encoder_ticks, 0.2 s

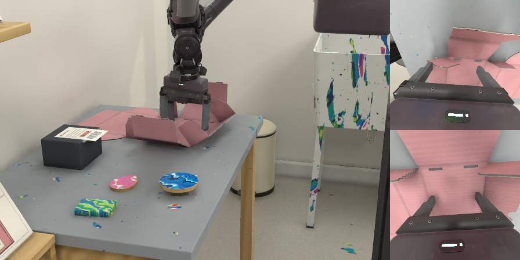R joints 81 7 -121 68 -57 3 68, 497 -44 15, 0 0 -100, -100 7 0, 100. L joints 88 25 -116 94 -62 -8 66, 458 96 77, 7 0 -100, 100 -6 7, 109. Torso joints 810. Base. Camera -66 1453 576, 32 -88 -34, -94 -34 -2
2966,2130,674,2817,1401,2082,2817,100,3045,2328,726,3122,1348,1960,2794,109,810,0,0,2048

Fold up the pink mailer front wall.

2947,2122,663,2797,1417,2080,2806,100,3059,2319,714,3101,1365,1967,2778,108,807,0,0,2048
